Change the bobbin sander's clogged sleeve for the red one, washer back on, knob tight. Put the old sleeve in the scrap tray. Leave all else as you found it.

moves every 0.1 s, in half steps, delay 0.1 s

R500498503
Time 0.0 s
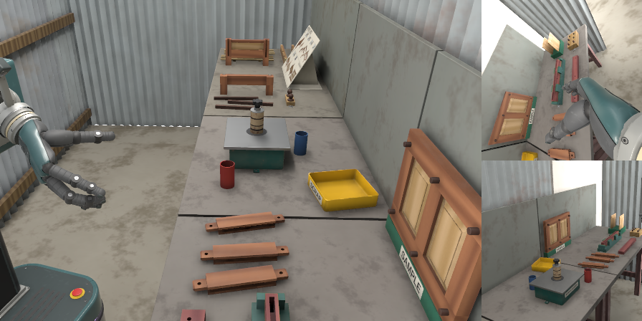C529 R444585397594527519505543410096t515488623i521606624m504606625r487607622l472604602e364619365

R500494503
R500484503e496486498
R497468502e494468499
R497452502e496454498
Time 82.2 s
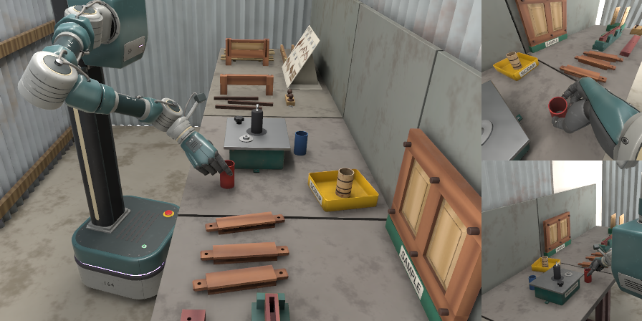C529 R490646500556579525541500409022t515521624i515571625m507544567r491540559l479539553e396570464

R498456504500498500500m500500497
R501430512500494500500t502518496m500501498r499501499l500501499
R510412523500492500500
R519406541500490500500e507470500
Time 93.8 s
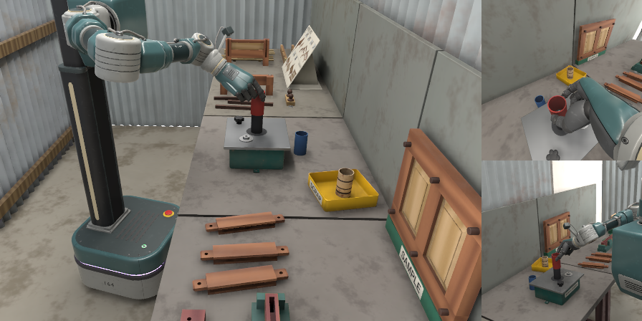C529 R513609545549578539563499422019t519524624i517572625m507544563r490542556l478542551e433561475

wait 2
R497522500
R496522498
R495522496
R496524498
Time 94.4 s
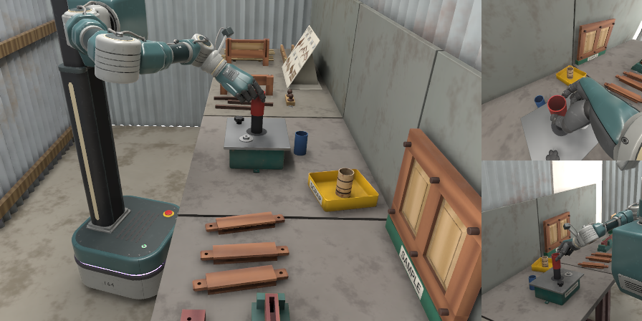C529 R512610545550578539563499422019t520524624i517572625m507544563r490542556l478542551e432561475

R496526501
R496530501
R497532502
R498532501
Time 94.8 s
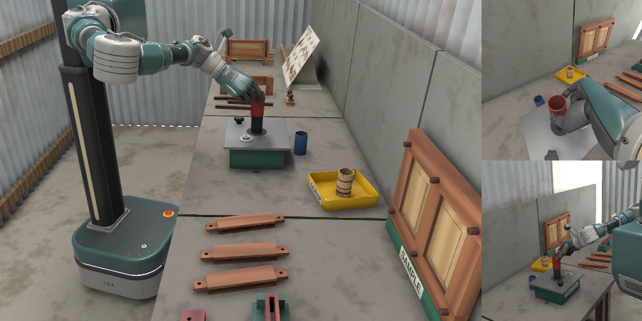C529 R512611544550578538563499422019t521524624i517572625m507544563r490542556l478542551e432562475

R498530501
R497530502
hold
hold
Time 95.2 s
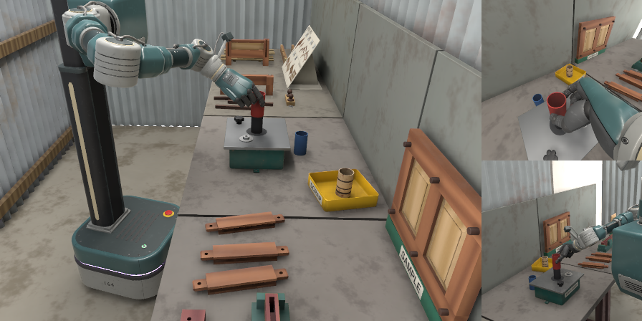C529 R512613544550578538562499422019t522524624i516572625m507544563r490542556l478542551e432563475

R498508504t499522494i502476493
R498500504t500499500i500499500e502488499
R498498507i500501500
Rt500499500i500502500
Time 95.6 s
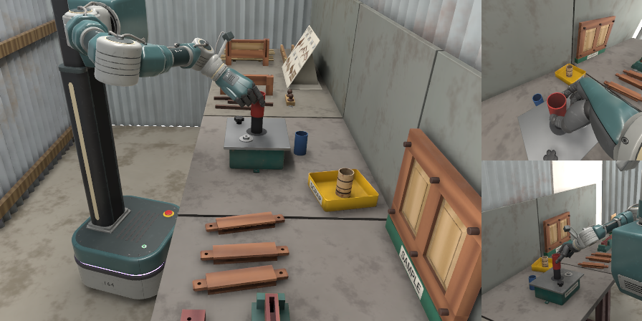C529 R512613544549579538562499422022t522522624i516574625m507544563r490542556l478542551e432562475

Rt500499500i500501500
Rt500498500i500501500
Rt498493500i500504500m500499504r500499504l500499503
R498498501t496494500i500505500m500498507
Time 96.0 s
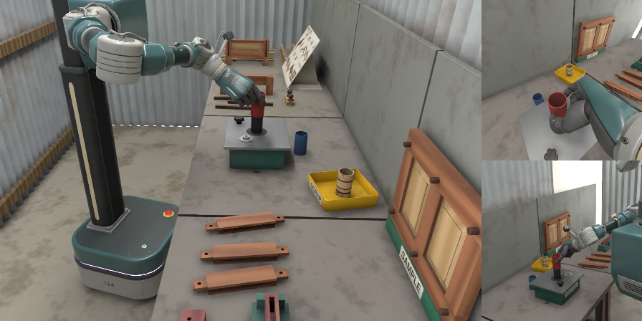C529 R512613545548579538562500422026t521519624i516577626m507544564r490542557l478541551e433561476

R498486501500498503500t495496500m500499509r501497504l501498506
R501474502495494506500i499500500r500499505
R502472503488486514500t497500500i499497500m499501504l500500503
R504478505482478519500r500501503l500500502
